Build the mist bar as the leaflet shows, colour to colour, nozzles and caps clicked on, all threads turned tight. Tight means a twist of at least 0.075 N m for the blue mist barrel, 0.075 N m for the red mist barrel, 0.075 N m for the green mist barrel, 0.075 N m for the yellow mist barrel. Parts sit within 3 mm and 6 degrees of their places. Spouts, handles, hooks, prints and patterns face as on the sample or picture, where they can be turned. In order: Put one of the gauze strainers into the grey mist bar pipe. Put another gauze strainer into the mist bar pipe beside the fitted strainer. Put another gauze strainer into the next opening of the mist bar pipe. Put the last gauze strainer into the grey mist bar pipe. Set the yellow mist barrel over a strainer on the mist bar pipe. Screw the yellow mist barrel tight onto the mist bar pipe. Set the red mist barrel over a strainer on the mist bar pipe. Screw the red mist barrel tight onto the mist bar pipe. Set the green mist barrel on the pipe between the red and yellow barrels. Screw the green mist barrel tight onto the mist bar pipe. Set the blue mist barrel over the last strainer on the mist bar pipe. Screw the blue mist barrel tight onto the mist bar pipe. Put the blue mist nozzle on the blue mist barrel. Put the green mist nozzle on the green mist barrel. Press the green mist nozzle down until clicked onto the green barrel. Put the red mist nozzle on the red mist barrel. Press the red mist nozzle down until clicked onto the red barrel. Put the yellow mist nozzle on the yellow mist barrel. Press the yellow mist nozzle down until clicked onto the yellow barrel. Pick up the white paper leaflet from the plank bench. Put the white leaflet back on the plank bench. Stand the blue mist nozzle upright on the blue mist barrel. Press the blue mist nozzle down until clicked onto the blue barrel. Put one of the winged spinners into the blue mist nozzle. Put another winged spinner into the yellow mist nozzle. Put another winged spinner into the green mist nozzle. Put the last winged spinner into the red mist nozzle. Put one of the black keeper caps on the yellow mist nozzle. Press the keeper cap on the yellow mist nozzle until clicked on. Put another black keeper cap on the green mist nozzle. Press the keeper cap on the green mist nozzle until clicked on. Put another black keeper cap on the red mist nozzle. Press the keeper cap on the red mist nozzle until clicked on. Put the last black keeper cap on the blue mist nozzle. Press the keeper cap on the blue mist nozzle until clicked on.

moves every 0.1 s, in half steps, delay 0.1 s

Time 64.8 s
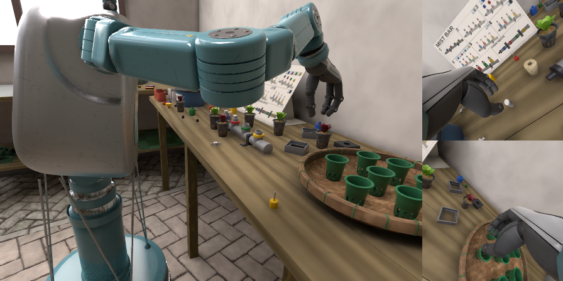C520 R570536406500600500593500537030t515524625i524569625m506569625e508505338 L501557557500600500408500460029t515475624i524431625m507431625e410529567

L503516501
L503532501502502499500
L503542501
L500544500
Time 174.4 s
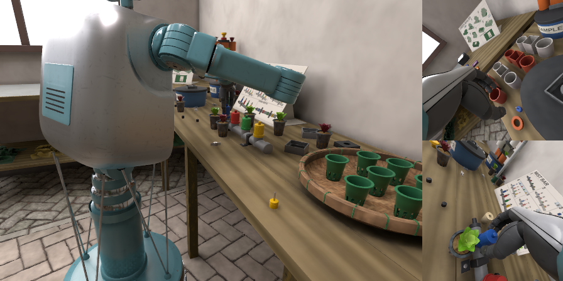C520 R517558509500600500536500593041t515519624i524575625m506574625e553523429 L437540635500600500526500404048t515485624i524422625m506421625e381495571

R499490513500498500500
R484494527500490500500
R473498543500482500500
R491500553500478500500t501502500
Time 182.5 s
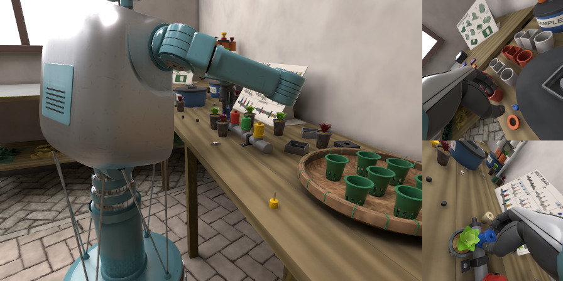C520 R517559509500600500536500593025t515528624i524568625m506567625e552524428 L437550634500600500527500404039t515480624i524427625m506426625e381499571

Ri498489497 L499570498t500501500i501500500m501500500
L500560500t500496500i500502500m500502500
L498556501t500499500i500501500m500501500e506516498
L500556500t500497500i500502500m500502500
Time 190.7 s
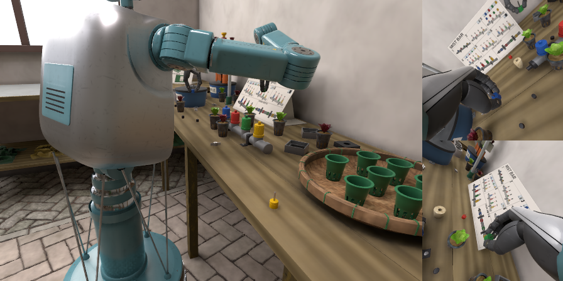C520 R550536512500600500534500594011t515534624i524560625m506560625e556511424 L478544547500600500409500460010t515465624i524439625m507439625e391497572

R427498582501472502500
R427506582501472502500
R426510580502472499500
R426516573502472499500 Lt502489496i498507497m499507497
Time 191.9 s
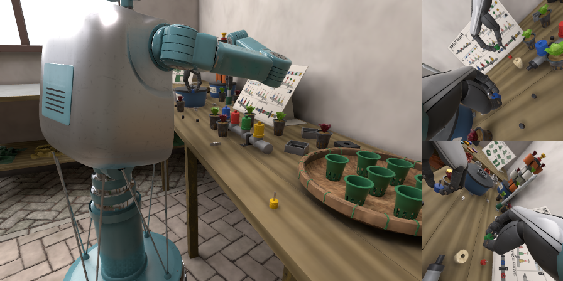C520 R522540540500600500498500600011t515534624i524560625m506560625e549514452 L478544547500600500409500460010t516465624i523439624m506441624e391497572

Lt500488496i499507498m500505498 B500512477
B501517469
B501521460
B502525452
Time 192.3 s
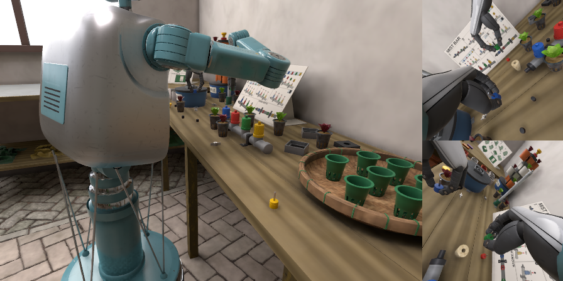C520 R526540535500600500506500600011t515534624i524560625m506560625e544514444 L482544546500600500406500467010t516465624i523439625m506440624e399497578

B502529445
B502532439
B503535434
B503538429
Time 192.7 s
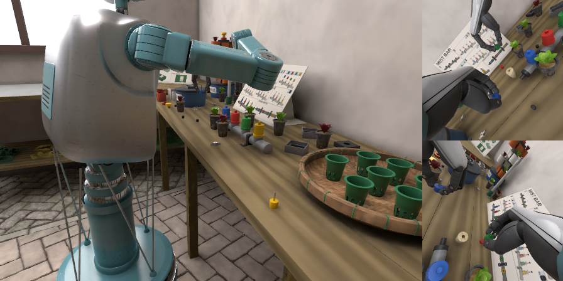C520 R532540524500600500524500597011t515534624i524560625m506560625e533514430 L491544542500600500401500484010t515465624i523439625m506440624e415497589

B503539425
B504540423
B504541422
B504542421
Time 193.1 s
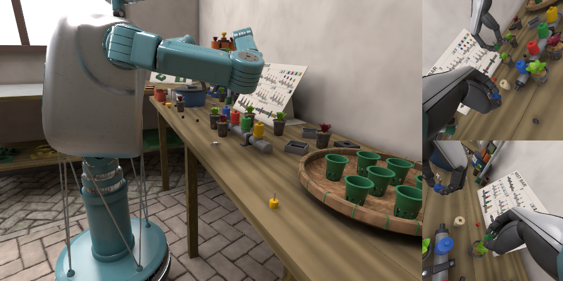C520 R536540510500600500543500590011t515534624i524560625m506560625e520514419 L500544535500600500400500505010t515465624i523439625m506440624e433497597

B503541422
B503540424
B503538427
B503536431
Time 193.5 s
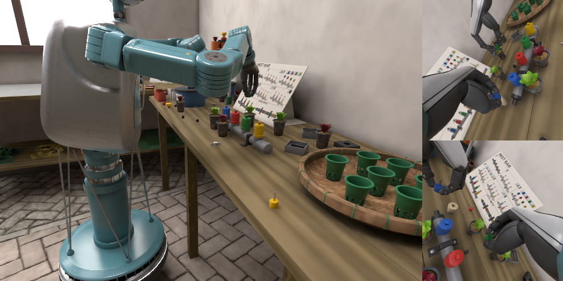C520 R537540490500600500566500575011t515534624i524560625m506560625e495514406 L509544525500600500405500532010t515465624i523439625m506440624e464497602

Lt499488496 B503534436
B503531442
B502527449
B501523457
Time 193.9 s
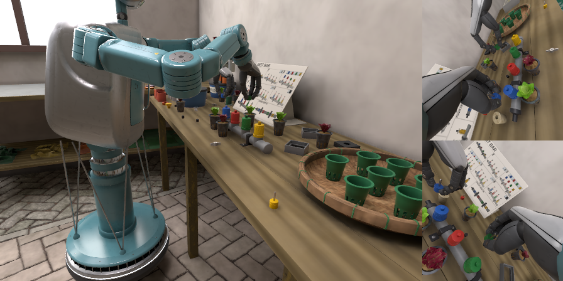C520 R535540477500600500579500561011t515534624i524560625m506560625e478514403 L514544516500600500413500549010t514465623i523440624m506440624e484497601

B501519464
B501514473
B500509482
R500500500 B500504491
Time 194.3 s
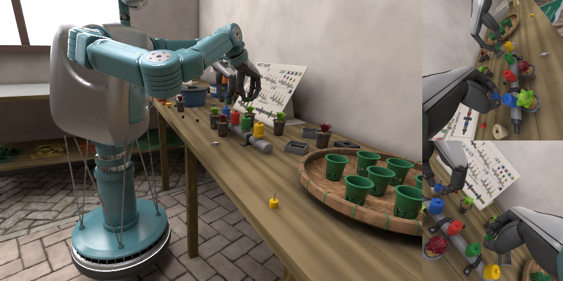C520 R533540470500600500585500553011t515534624i524560625m506560625e471514402 L516544511500600500418500557010t514465623i523440624m506440624e492497599

hold
hold
hold
hold
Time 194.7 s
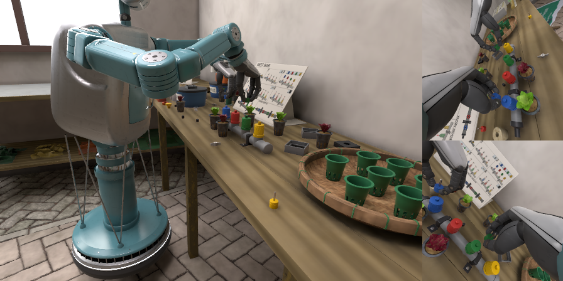C520 R532540469500600500585500552011t515534624i524560625m506560625e469514402 L516544510500600500419500559010t514465623i523440624m506440625e493497598

L501516497497500499500t502485496i499508498m500507497
L501532497494500499500t503479492i499511496m500510495
L502534499496500500500i498511496m500511495
L500524500498502501500t503478492i498512496
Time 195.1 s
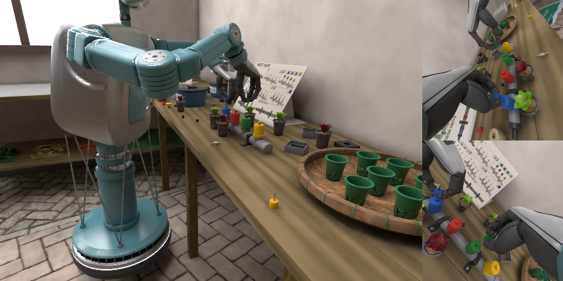C520 R532540469500600500585500552011t515534624i524560625m506560625e469514402 L516549510500600498419502559009t514464624i524440625m506440624e493501599

L500518500500516500500m499511495
L500516500499530498500t503478491
L499516503500536500500
L499514503501536502500
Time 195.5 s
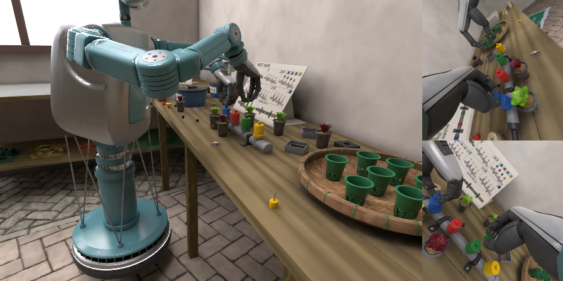C520 R532540469500600500585500552011t515534624i524560625m506560625e469514402 L516552510501600497431502572008t514463623i525440625m505440624e491502602

L499518503501538502500
L498520504500536500500e493498512
L498518504501522502500
Lt503480492i497513495m500511495
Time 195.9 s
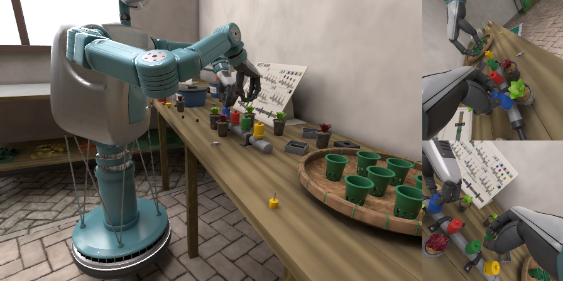C520 R532540469500600500585500552011t515534624i524560625m506560625e469514402 L516554510500600497450503586008t514463623i525440625m505440624e490502604

hold
L497514502501500502500
L497514502501502502500
L498520504501516502500
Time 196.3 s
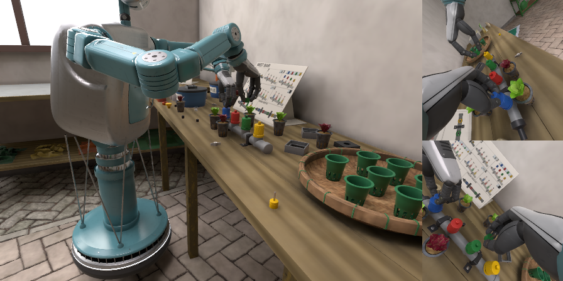C520 R532540469500600500585500552011t515534624i524560625m506560625e469514402 L516554510500600497451503587008t514463623i525440625m505440624e490502604

L498528504502530503500
L499530506504536502500
L496530505504538502500t503477491i497511496m501509497
L496534505504538502500
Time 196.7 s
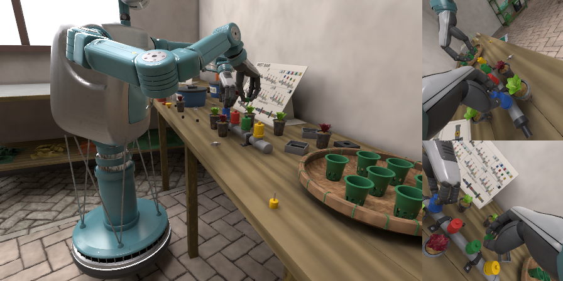C520 R532539469500600500585500552011t515534624i524560625m506560625e469514402 L517555510500600497473503596007t516464623i524439625m505443623e490502604

L496536505504536502500
L494536506505524504500
hold
hold
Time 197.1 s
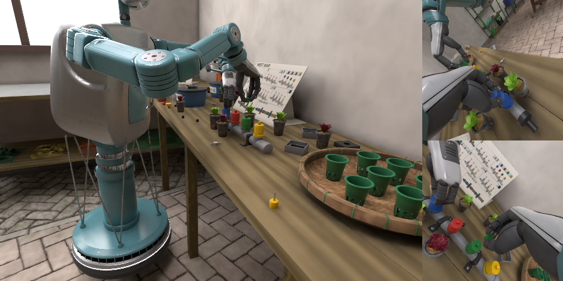C520 R532540469500600500585500552011t515534624i524560625m506560625e469514402 L517555510500600496489504599007t519464624i524438625m506444623e491503602

hold
L493528504t499488496i499507498m500503499
L492518503t500501500i500501500m500501500
L494510502i500499500m500499500
L494502502t500501500i500498500m500498500
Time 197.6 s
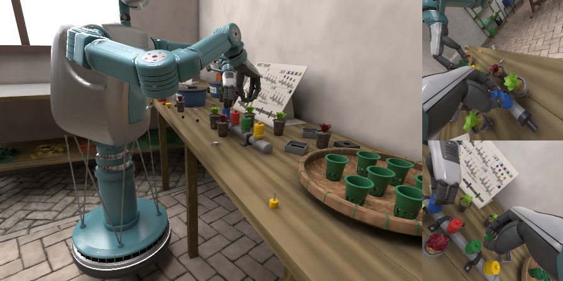C520 R532540469500600500585500552011t515534624i524560625m506560625e469514402 L517555510499600497489502599010t519466624i524438625m506443623e491503602

Rt500507498i499495498m500495498 L493498500504496500500t500501500i500497500m500497500
L493492500505488497500t500503500i500498500m500497500
L494476499503476498500t499507500i500495500m501493501e499472503
L496462498500470500500t498506500m501491502e498466504
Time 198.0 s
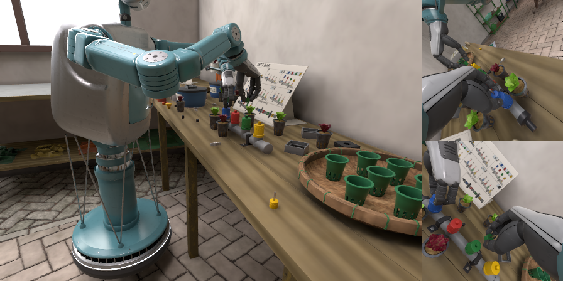C520 R532540469500600500585500552011t515533624i523559625m507560625e469514402 L517552510500600500480500598018t519469624i524433625m506438623e491500602

L501470497500478500500t497505500i500498500
Li500501500m500497501
Lm500500501
Lm500501500
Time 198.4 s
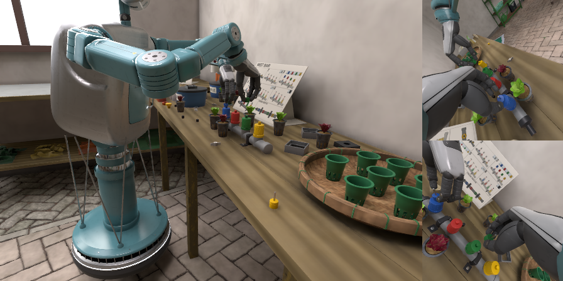C520 R532540469500600500585500552011t515533624i523559625m507560625e469514402 L517548510501600500470500596026t516473624i524432625m507432625e491497603

hold
hold
L497502499
hold
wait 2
